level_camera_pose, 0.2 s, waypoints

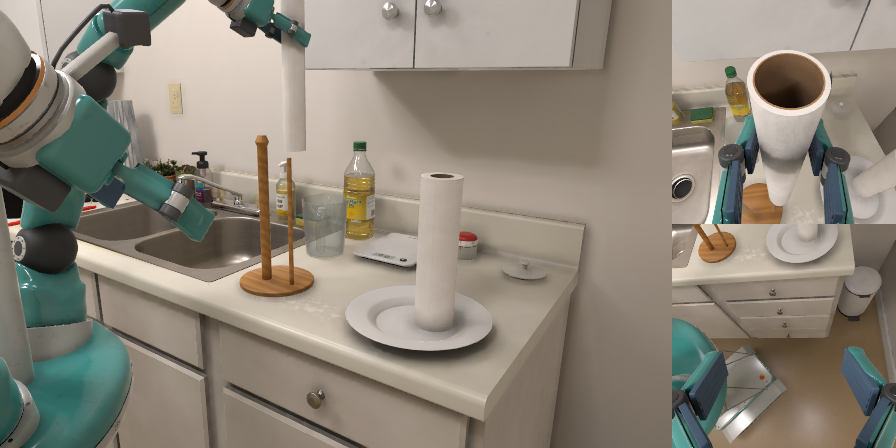R -152 111 429, 32 65 69, 85 12 -51, 96. L -80 -71 1040, 65 43 63, 70 0 -72, 40. Camera 449, 0 27 96, 100 0 0
R462528357532565569585512449096 L480482510565543563570500428040

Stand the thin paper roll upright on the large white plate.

L488484503569543558564500424036
